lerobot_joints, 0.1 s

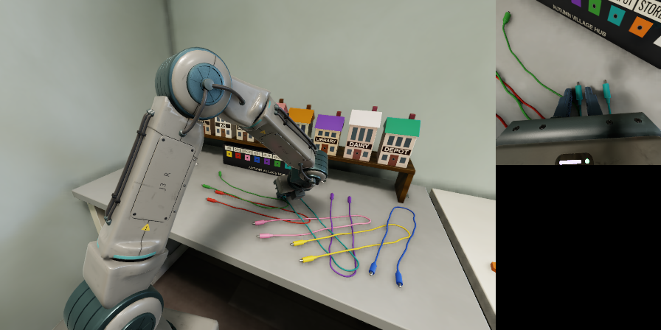R joints 26 24 -19 109 62 53 -113, 541 -238 18, 56 31 -77, 49 -87 0, 24. Torso joints 310. Base. Camera -112 -253 430, 88 19 -43, 21 -98 1
{"j1.pos": 25.5, "j2.pos": 24.2, "j3.pos": -19.0, "j4.pos": 108.6, "j5.pos": 61.8, "j6.pos": 53.1, "j7.pos": -112.9, "grip.pos": 21, "t1.pos": 309.9, "forward.pos": 0.0, "left.pos": 0.0, "turn_left.pos": 0.0}

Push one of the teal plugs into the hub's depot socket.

{"j1.pos": 25.5, "j2.pos": 24.2, "j3.pos": -19.0, "j4.pos": 108.6, "j5.pos": 61.9, "j6.pos": 53.1, "j7.pos": -112.9, "grip.pos": 0, "t1.pos": 309.9, "forward.pos": -0.1, "left.pos": 0.0, "turn_left.pos": 0.0}
